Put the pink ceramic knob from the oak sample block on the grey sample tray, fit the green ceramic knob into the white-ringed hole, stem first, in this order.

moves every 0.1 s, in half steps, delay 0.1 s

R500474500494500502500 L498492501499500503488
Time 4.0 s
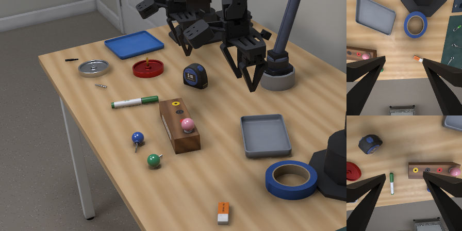C530 R496654605500600502532502405066 L525636516502600500531499405066

L494498506495500503500
L489508517488498503500
L481520536477498508500
L473532561464496514500
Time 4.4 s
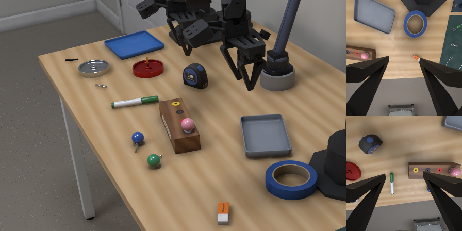C530 R496654605500600503532502405066 L524637517501600495533495406054

L464540581454496525500
L459546594449498536500
L452552598450498547500
L448558599454500557500
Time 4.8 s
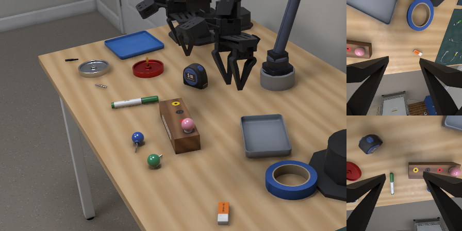C530 R496654605500600503532502405066 L519644529490596473538479410054

L448560599462502563500
L448562599470504567500
L447562597478506569500
L447564594486508569500
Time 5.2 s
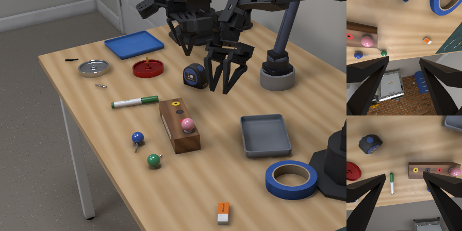C530 R496654605500600503532502405066 L512654544461580454549476416054

L447568587493510567500
L450570573499512560500
L457564555503512548500
L464550536504510536500
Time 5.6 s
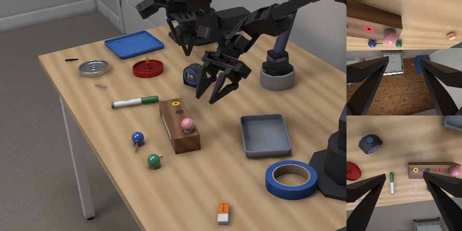C530 R496654605500600503532502405066 L503667558433558454552493415054

L474532519503506522500
hold
hold
L496496505501502504500
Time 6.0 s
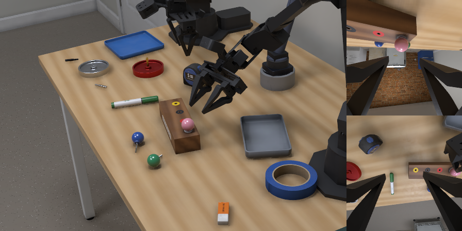C530 R496654605500600503532502405066 L500672560428553456551498414054

hold
hold
L494502502
L488512500
